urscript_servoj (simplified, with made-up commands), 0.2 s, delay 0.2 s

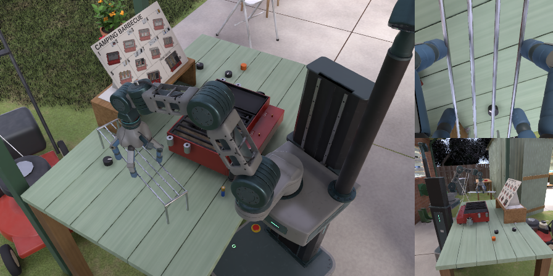R joints -11 79 24 89 -1 66 -22, 381 -357 216, 0 0 -100, 70 -71 0, 119, tips 0 -69 157, 69 0 158, 0 69 158, -69 0 158. Torso joints 582. Base. Camera 731 434 1167, -44 -54 -72, -76 65 -1
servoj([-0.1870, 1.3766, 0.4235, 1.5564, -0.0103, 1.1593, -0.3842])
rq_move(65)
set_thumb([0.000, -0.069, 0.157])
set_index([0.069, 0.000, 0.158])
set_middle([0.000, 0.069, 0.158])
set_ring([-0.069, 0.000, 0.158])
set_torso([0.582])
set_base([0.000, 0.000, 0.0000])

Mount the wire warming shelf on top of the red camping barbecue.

servoj([-0.1253, 1.5368, 0.2841, 1.6460, 0.0068, 1.2109, -0.3330])
rq_move(88)
set_thumb([0.000, -0.053, 0.157])
set_index([0.043, 0.000, 0.156])
set_middle([0.000, 0.043, 0.157])
set_ring([-0.045, 0.000, 0.157])
set_base([0.000, 0.000, 0.0001])
